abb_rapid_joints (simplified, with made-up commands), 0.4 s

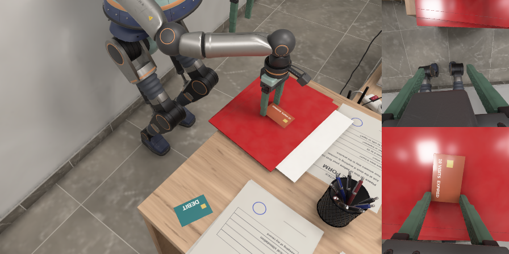R joints 63 11 -48 52 -135 94 38, 592 -159 797, 7 -1 -100, -19 -98 0, 54. L joints 108 0 -97 80 -71 87 -102, 407 -61 970, 0 0 -100, 0 -100 0, 80. Torso joints 292. Camera 771 -778 1499, -37 47 -80, 80 60 -3
T_ROB_R: MoveAbsJ [63.2,11.2,-48.4,51.7,-135.4,94.5,38.1], v10, fine, tool0;
T_ROB_R: g_MoveTo 53.5;
T_ROB_L: MoveAbsJ [108.2,0.4,-96.8,80.5,-71.0,86.7,-101.5], v10, fine, tool0;
T_ROB_L: g_MoveTo 80.0;
Set_torso [291.9];

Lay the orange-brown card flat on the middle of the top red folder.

T_ROB_R: MoveAbsJ [61.3,12.3,-48.6,55.2,-135.4,94.9,39.6], v40, fine, tool0;
T_ROB_R: g_MoveTo 68.6;
T_ROB_L: MoveAbsJ [108.1,0.3,-96.8,80.3,-71.0,86.7,-101.6], v10, fine, tool0;
